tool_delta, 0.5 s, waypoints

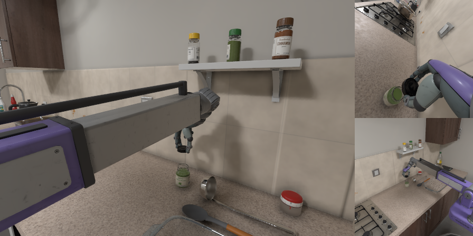R 25 268 666, 0 100 0, -57 0 82, 43, tips 15 16 122, 24 74 123, 7 74 123, -8 28 65, -16 31 56. Camera 436, 0 22 98, 100 -1 0

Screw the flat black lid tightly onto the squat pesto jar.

R501499557500500500485t502522495i498488498m500488497r500500499l501500501
